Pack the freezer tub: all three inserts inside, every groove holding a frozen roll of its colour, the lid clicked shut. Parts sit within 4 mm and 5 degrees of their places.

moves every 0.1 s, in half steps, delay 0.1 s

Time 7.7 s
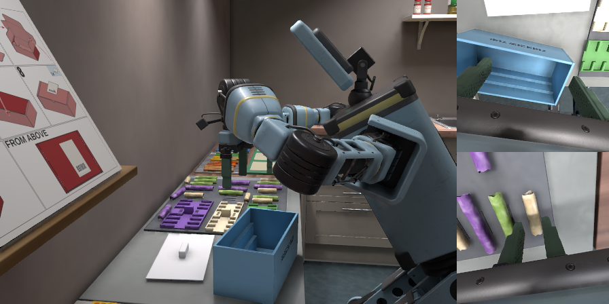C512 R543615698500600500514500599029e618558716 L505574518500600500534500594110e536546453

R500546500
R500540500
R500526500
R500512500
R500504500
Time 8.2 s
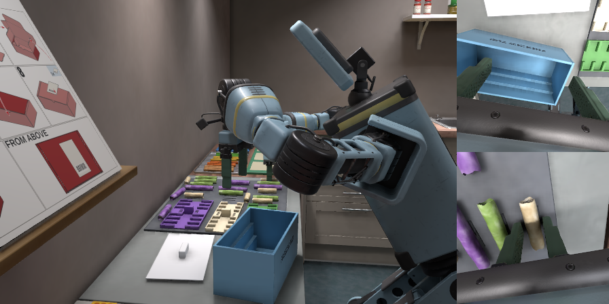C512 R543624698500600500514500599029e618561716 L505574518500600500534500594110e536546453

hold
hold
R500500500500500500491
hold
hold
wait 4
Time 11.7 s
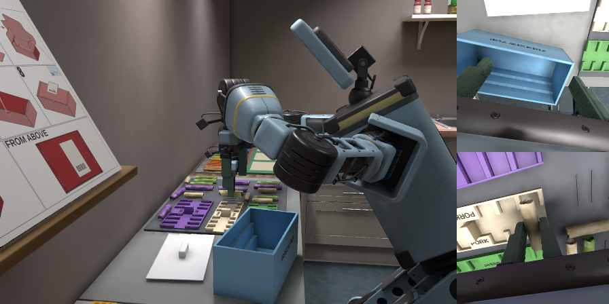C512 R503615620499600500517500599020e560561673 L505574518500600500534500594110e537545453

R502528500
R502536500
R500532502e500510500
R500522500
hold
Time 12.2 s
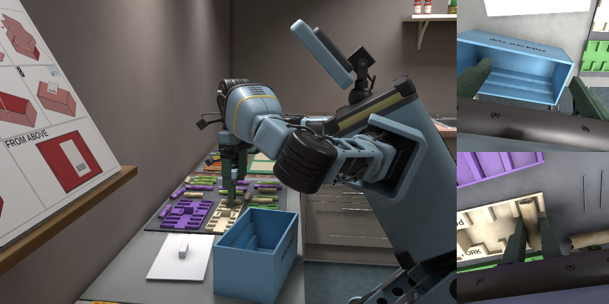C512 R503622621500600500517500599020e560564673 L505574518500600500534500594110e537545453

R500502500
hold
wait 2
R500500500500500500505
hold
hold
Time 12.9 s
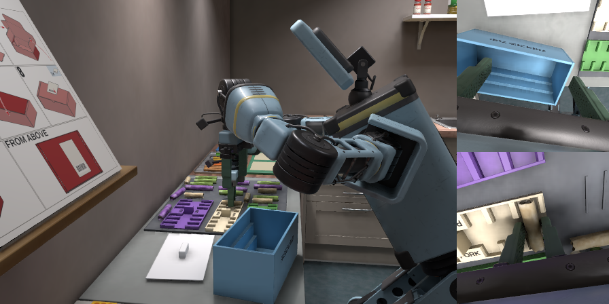C512 R503623620499600500517500599025e560564673 L505574518500600500534500594110e536546453

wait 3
R500482500
R500462502
R499450514
R499452531
R501468566500498500500
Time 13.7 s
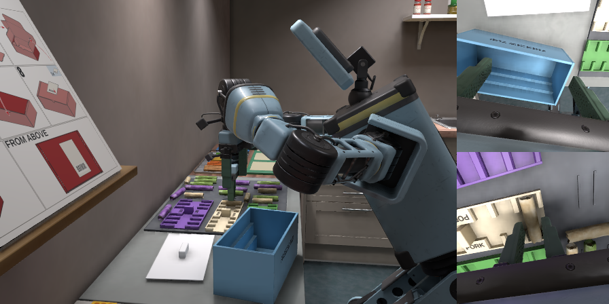C512 R503616622499600500517500599025e561561674 L505574518500600500534500594110e536546453

R500488598500496500500e533490553
R499502619500496498500e538494556
R499504617500496498500e541498553
R500504588e532502538
R499502555500498500500e521500523
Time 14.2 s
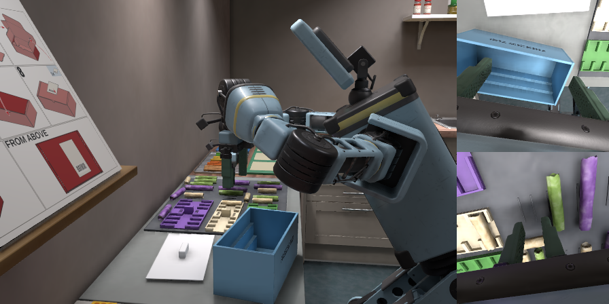C512 R503613647500600500514500599025e570559687 L505574518500600500534500594110e537545453

R500502525
hold
hold
hold
R498510500500500500504
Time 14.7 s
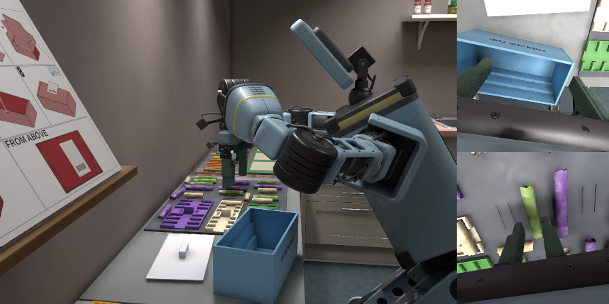C512 R503613654500600500513500599025e572559690 L505574518500600500534500594110e537545453

R498522500500502500500
R500538500
R500548500
R500544500
R500528498
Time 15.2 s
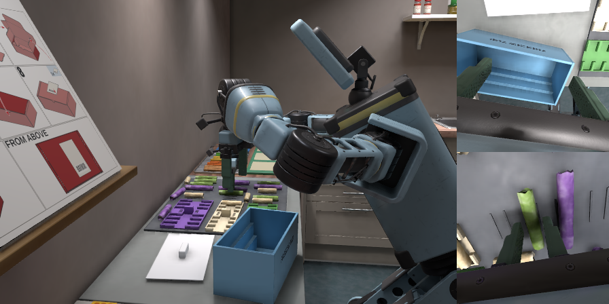C512 R503622655500600500514500599029e572563690 L505574518500600500534500594110e537545453

R500512500
R500504500
hold
hold
R500498500500500500491
hold
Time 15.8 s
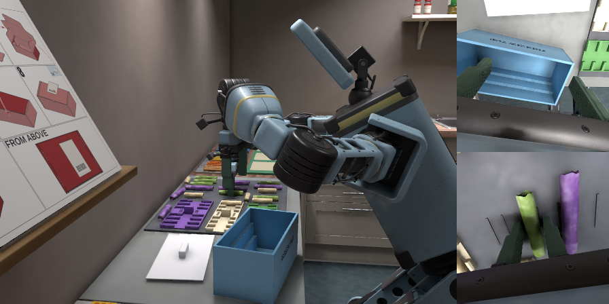C512 R503624654500600500514500599027e572565690 L505574518500600500534500594110e537545453

hold
R500500500
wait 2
R500482500
R500462498
R505446489
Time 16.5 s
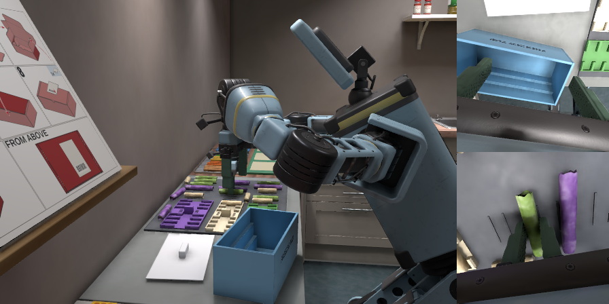C512 R503621654500600500514500599020e572564690 L505574518500600500534500594110e537545453

R513444472e496468499
R524460442e493474494
R535484410e487490485
R546496390500500500500e479500475
R550498382e476502470
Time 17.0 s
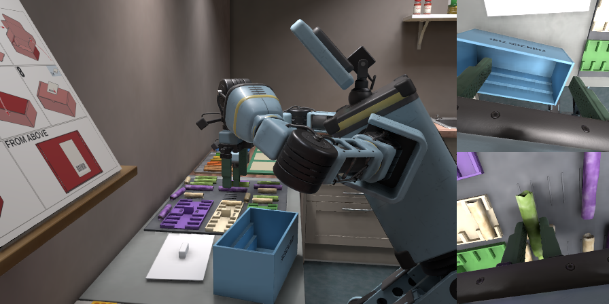C512 R509612639500600500514500599020e570558689 L505573518500600500534500594110e536545453

R551502378e470502460
R551500380
R548500384
R545504394
R533512421
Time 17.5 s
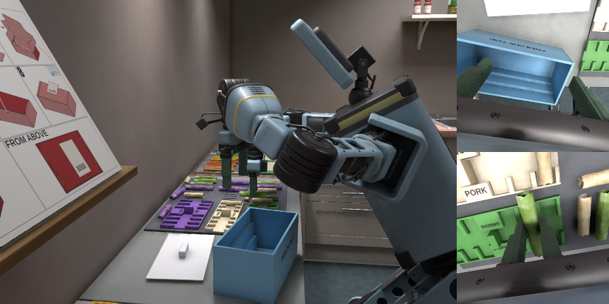C512 R523612607500600501514500599020e562559676 L505574518500600500534500594110e537545453

R520518451498500501500
R509514478
hold
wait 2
R503506503
R505516503500500498500
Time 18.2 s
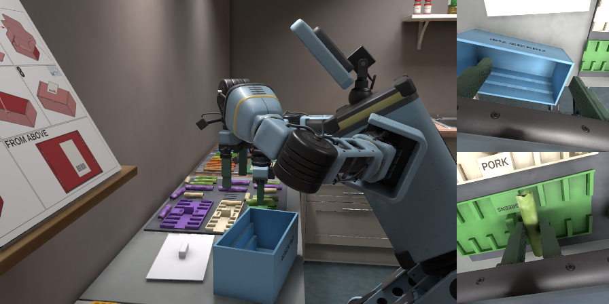C512 R527615598499600500514500599020e558561669 L505574518500600500534500594110e537545453

R504530501e500508500
R500538500
R500530500
R500520500
R500510500
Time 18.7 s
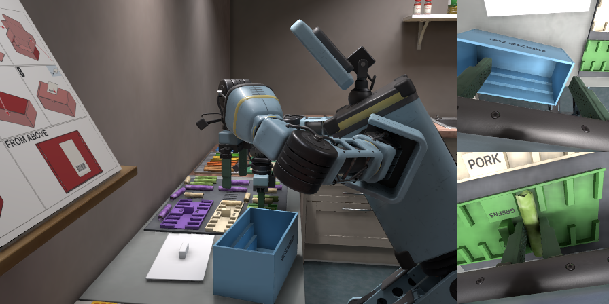C512 R528622598500600500514500599020e558564669 L505574518500600500534500594110e536546453

R500504500
hold
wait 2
R500500500500500500505
hold
hold
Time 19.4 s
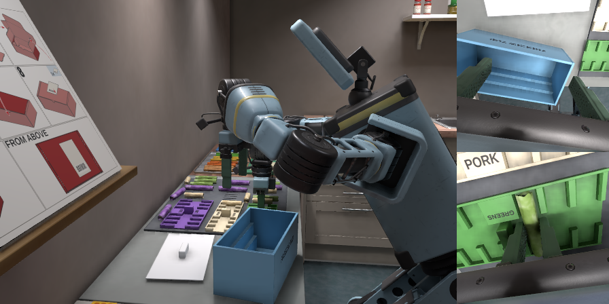C512 R528623598500600500514500599021e558565669 L505574518500600500534500594110e536546453

hold
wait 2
R500484500
R500468502
R500454508
R504450519
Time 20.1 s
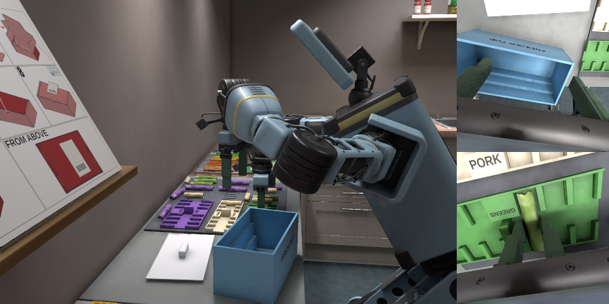C512 R528620598500600500514500599025e558564670 L505574518500600500534500594110e536546453

R509464547
R513486577
R517498603e553492582
R521500614
R521500612
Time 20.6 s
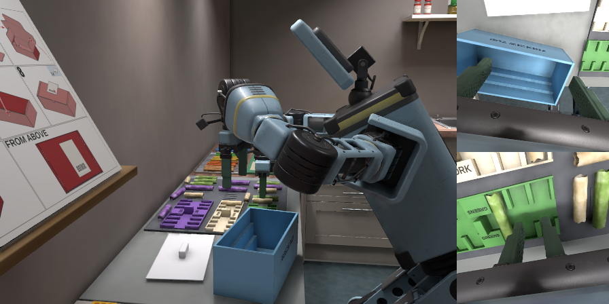C512 R530613614500600500514500599025e566560683 L505574518500600500534500594110e537545453

R519504601500498500500
R513504575
R508502545
R504500519
hold
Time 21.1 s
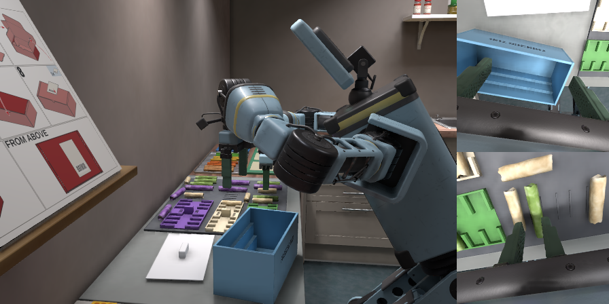C512 R535613637499600499513501599025e582560699 L505574518500600500534500594110e537545453

R500500500
hold
R500502500
R498508501502502500500
R497518503
R499526504
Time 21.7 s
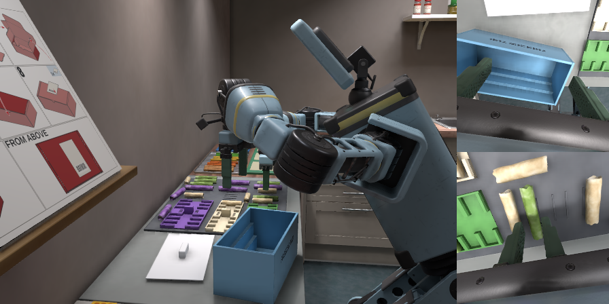C512 R534614638499600500514500599025e582560700 L505574518500600500534500594110e537545453

R501530502e502508500
R500530500
R500528500
R500528500
R500522500
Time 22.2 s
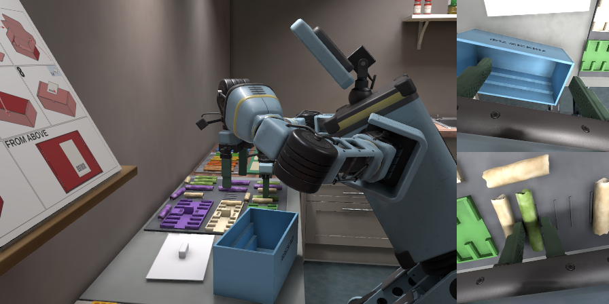C512 R535622638499600500514500599025e582564700 L505574518500600500534500594110e537545453

R500512500
hold
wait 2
R500500500500500500495
hold
hold
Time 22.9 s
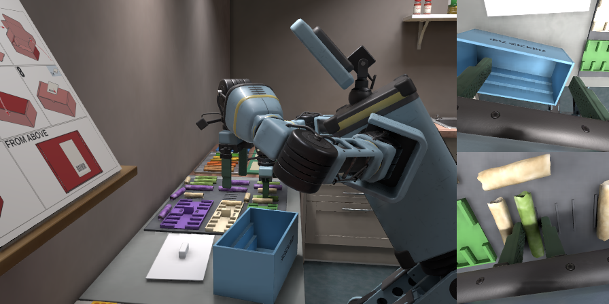C512 R534625638499600500514500599021e583565700 L505574518500600500534500594110e537545453

hold
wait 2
R500482500
R500462498
R496446489
R494442472
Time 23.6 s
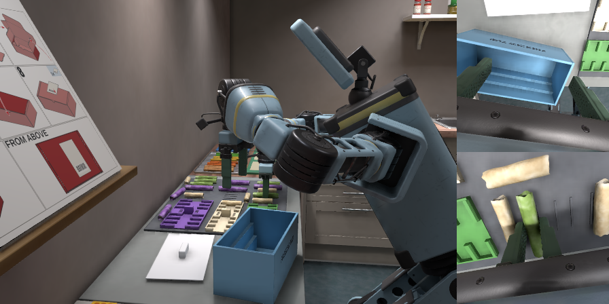C512 R534621638499600500514500599020e582563700 L505574518500600500534500594110e537545453

R487460440e455476463
R483484408e436486440
R478498390e428498422
R480504391e435502419
R487512417498500500500
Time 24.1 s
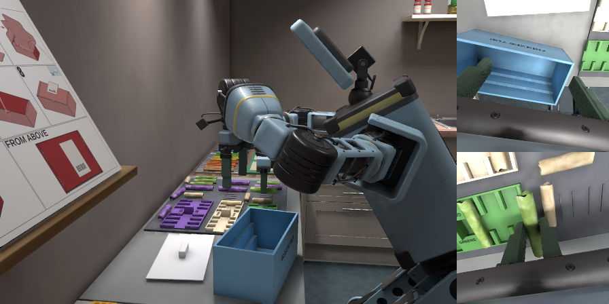C512 R531612620500600501514500599020e569559687 L505573518500600500534500594110e537545453

R491518449
R495514476
hold
hold
hold
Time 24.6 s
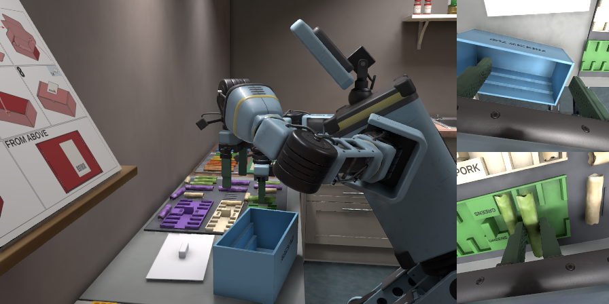C512 R529615607500600500514500599020e562561677 L505574518500600500534500594110e536545453

R500506502
R501516502
R502530500
R500538500
R500532500
R500520500
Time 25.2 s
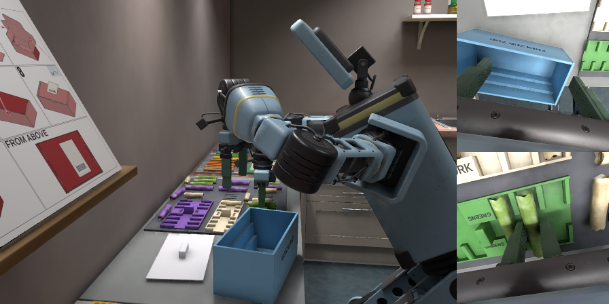C512 R529621607500600500514500599020e563564677 L505574518500600500534500594110e536545453

R500510500
hold
hold
R500500500500500500505
hold
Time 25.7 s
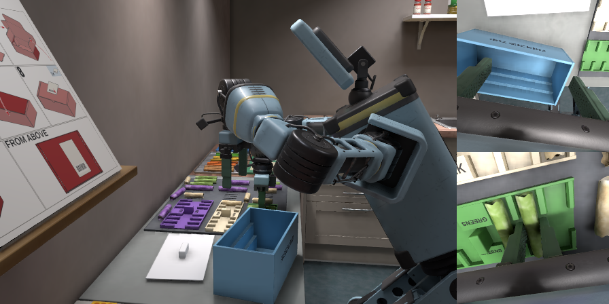C512 R529624607500600500514500599020e563566677 L505574518500600500534500594110e537545453

hold
hold
R500478500
R500456502
R500448518
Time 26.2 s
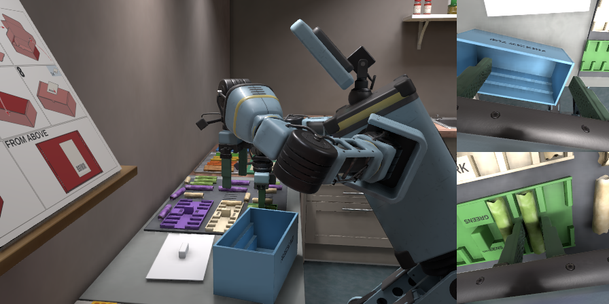C512 R529620607500600500514500599025e563565677 L505574518500600500534500594110e536545453

R505454540500502500500e519468533
R509472576500504500500e540476559
R511492601500506500500
R510502591
R508504561500502498500
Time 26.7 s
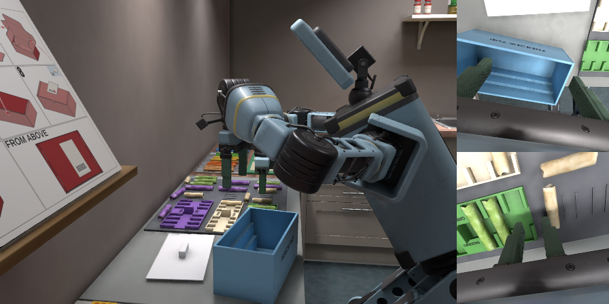C512 R531613625499600499517501599025e571559689 L505574518500600500534500594110e537545453

R503502530
hold
hold
hold
R498510500502500500503
R498522500
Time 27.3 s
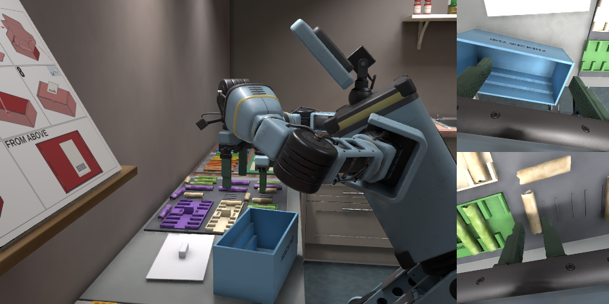C512 R531613630500600500518500598025e576560694 L505574518500600500534500594110e537545453

R498540500
R500550500498498500500
R500542500
R500528500
hold
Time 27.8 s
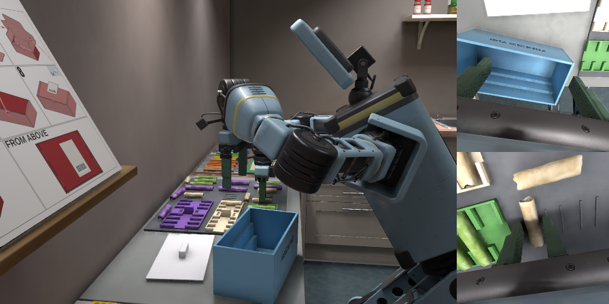C512 R531623630500600500517500599028e576565694 L505574518500600500534500594110e537545453

R500504498
hold
hold
R500500500500500500491
hold
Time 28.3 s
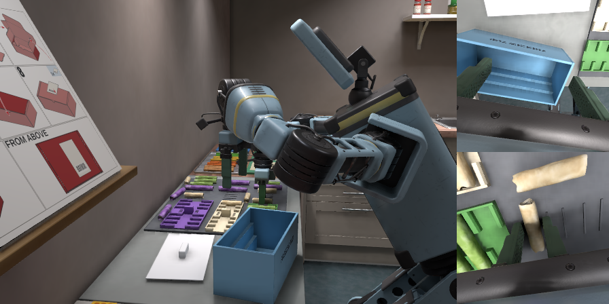C512 R531624630500600500517500599027e576566694 L505574518500600500534500594110e537545453

hold
hold
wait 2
R500484500e500484502
R498466500
R493450494
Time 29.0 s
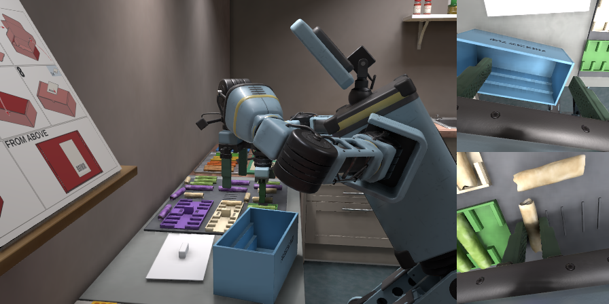C512 R531622630500600500517500599019e576565694 L505573518500600500534500594110e537545453

R483444486
R461458466
R440480447
R424494431
R413498422e439492408
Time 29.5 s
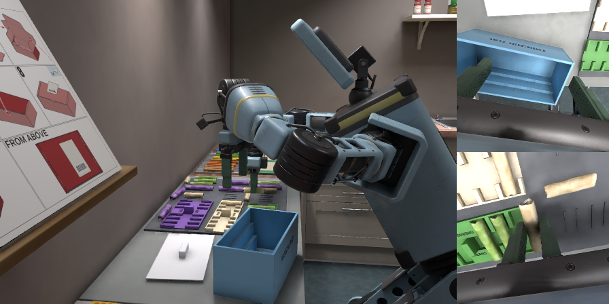C512 R521612621500600500517500599019e569560686 L505574518500600500534500594110e537545453

R415502423
R422506430
R444516450 L500500500
R464518471
R482514488
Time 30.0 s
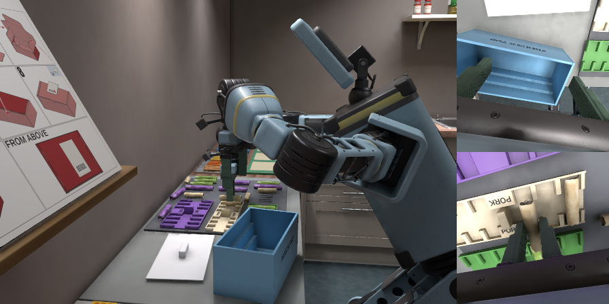C512 R502614604501600500517500599019e555560662 L505574518500600500534500594110e537545453

hold
R500502500500502502500
hold
hold
R500506500
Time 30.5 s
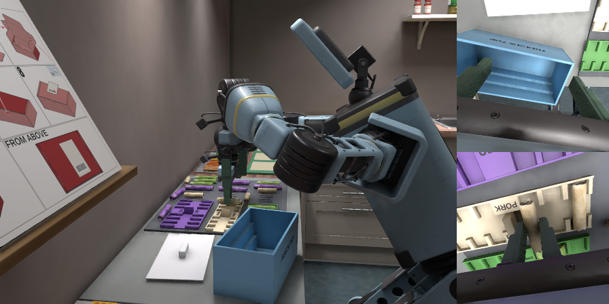C512 R500615603499600499518501598019e554561659 L505573518500600500534500594110e537545453

R500516500
R500528500
R500534500
R500530500
R500520498
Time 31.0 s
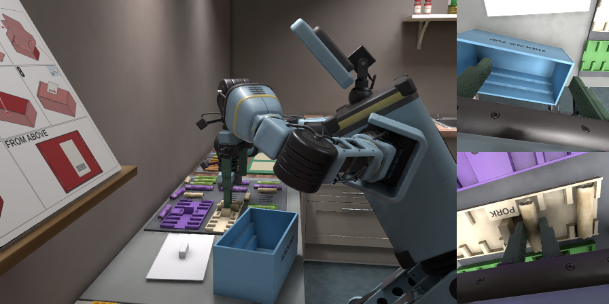C512 R500621603500600500517501598019e554564659 L505573518500600500534500594110e537545453

R500510500
R500502500
hold
hold
R500500500500500500506
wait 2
